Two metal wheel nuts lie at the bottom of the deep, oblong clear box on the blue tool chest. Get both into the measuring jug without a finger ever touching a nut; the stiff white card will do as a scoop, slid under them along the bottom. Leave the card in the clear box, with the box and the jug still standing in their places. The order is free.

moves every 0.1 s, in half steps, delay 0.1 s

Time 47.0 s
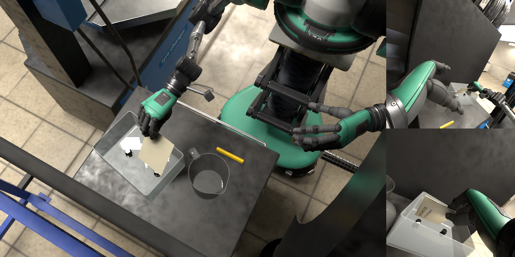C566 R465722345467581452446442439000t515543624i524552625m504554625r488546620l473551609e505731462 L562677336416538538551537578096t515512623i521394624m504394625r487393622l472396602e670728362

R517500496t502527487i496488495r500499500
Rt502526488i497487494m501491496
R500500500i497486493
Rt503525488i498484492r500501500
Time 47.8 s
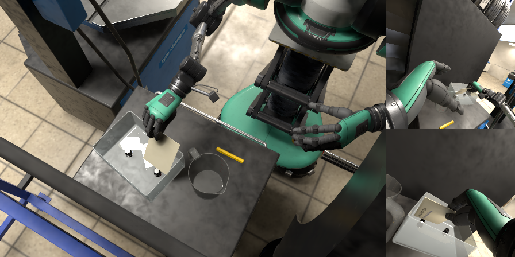C566 R467722345468582453444443440000t515543624i522552624m505554625r488545620l473551609e506732460 L562677336416538538551537578096t515512623i521394624m504394625r487393622l472396602e670728362

R435488526506510490500t503526488
R428492528509506489500i499483492m500491495
R431496525511502491500i500481491
R446496520508500494500i499483492
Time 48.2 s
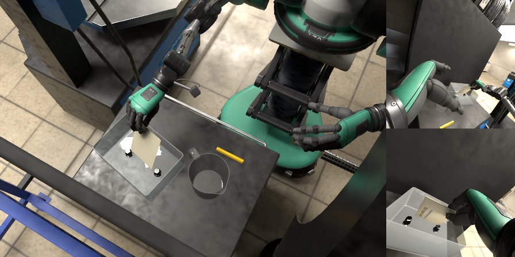C566 R454721350472586459437451440000t515543624i522552625m504554625r488544619l473551609e501729460 L562677336416538538551537578096t515512623i521394624m504394625r487393622l472396602e670728362

R467498514504500495500t503526488i497487494r500501501
R486508507
R496514502503502500500
R500514500503500500500t504526488i498485493r500499499
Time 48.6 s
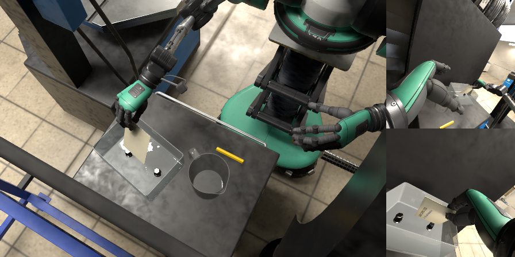C566 R448722353474589462435454439000t515543624i521552625m504554625r488545620l473551609e498726461 L562677336416538538551537578096t515512623i521394624m504394625r487393622l472396602e670728362

R500506500504500495500
R498502499508500491500
R498498499511498491500i497487494r500502501e476484488
hold
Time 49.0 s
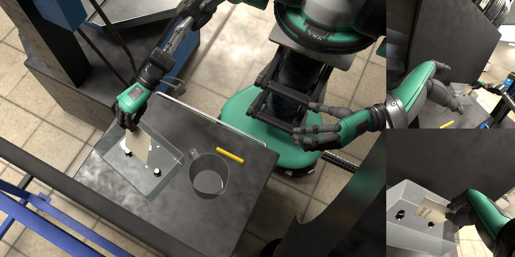C566 R448723353478591465434460437000t515543624i523552625m504554625r488544619l473551609e496726460 L562677336416538538551537578096t515512623i521394624m504394625r487393622l472396602e670728362

R500500500503500497500
Rt504526488m500491496r500499500
hold
R502500501499500502500
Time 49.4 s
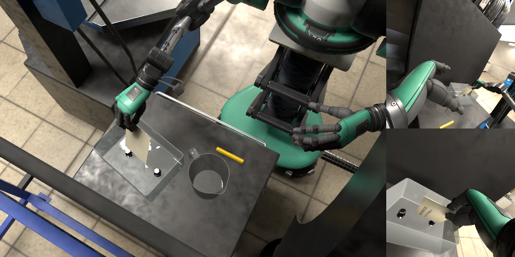C566 R448723353480592467433462436000t515543624i523552625m504554625r488545619l473551609e494724459 L562677336416538538551537578096t515512623i521394624m504394625r487393622l472396602e670728362

R499498504493500508500
R498498506488502511500i497486493r500501501
R494500500
R494504495499500502500i497485493m501492496r500499500
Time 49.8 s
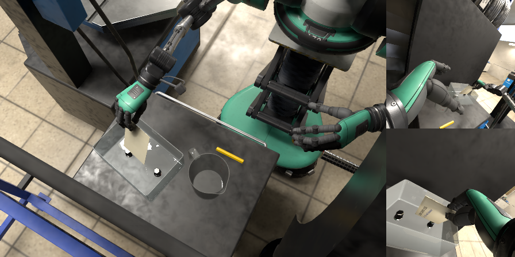C566 R447723353475589462435456439000t515543624i522552625m504554625r488545620l473551609e496725462 L562677336416538538551536578096t515512623i521394624m504394625r487393622l472396602e670728362

R495506493504498498500
R497506497507500495500i500482491r500500499
R498504499509500489500i502479490r500502501
R498500499510498488500
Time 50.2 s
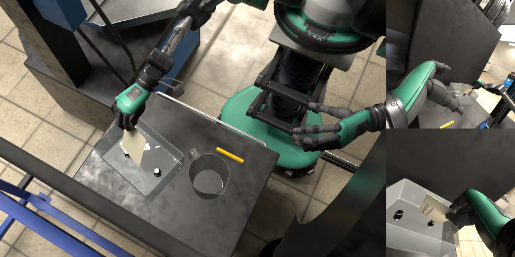C566 R446724352477591465434459437000t515543624i518553625m504553625r489543619l473551609e496725461 L562677336416538538551537578096t515512623i521394624m504394625r487393622l472396602e670728362

Ri500482491r500499500
Ri498484492m500492495r500501500
Ri497486493
R500500500t502527487i496488494
